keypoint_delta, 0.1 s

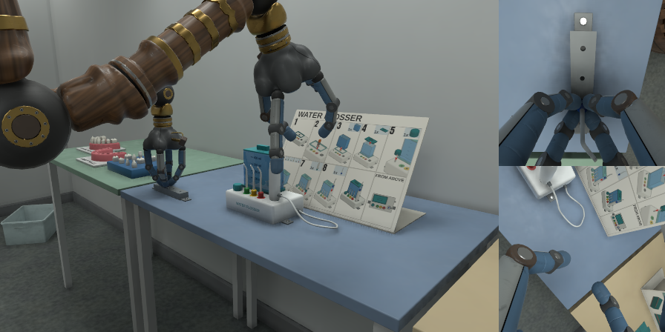R 114 105 752, 36 89 27, 83 -17 -53, 50, tips 0 -35 179, 146 0 157, 0 35 179, -146 0 158. L -278 323 1186, 0 100 0, -1 0 -100, 9, tips 0 15 178, 14 0 179, 0 -13 179, -14 0 179. Base. Camera 365, 0 23 97, 100 1 0

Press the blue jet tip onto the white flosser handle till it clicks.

R512492453500506489510495491t500500500i499500500m500500500r500500501 L500500500501500510501500492t500472480i461500468m499540467r539500468 B500500500
